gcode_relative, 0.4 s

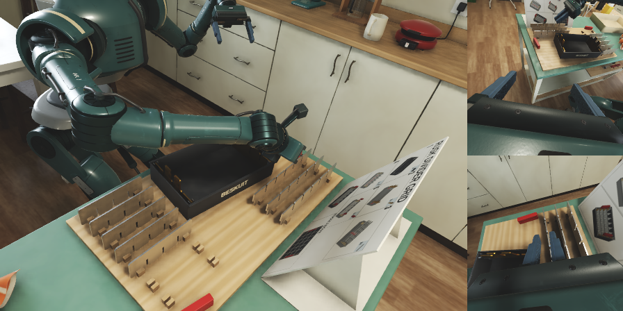R 623 -171 130, 38 67 -64, 87 -49 0, 19. L 377 256 228, 46 -69 -56, -83 -55 0, 110. Base. Camera 557 -854 633, -9 77 -63, 97 21 12

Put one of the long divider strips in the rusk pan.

T1 G91 G1 X0.3 Y0.2 Z-19.1
